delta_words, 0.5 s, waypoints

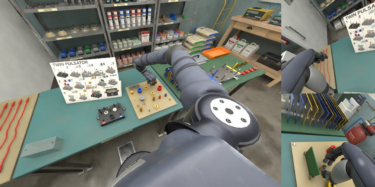R 89 570 575, 7 100 -2, 93 -7 -36, 17, tips 15 31 125, 24 62 126, 7 63 126, -10 40 66, -21 39 59. L -534 258 166, 0 100 0, 63 0 -78, 96, tips 15 12 123, 21 -106 124, 4 -106 125, -13 -107 122, -28 -104 102. Base. Head -39 51. Camera 606, 0 78 63, 100 0 0

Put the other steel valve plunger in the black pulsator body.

R down 11 near 1 tipaway 0 close 6t500505500i499495500m500495500r500500500l500500500 L right 0 B500500500 E501500
